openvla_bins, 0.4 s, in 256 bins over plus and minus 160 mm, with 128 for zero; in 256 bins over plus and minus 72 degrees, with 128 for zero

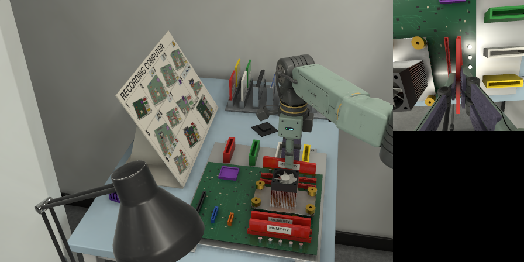R 231 73 1207, 5 84 55, 32 -53 78, 6. Base. Camera 809, -5 -84 -54

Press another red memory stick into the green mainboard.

125 144 124 127 124 125 0 128 128 128
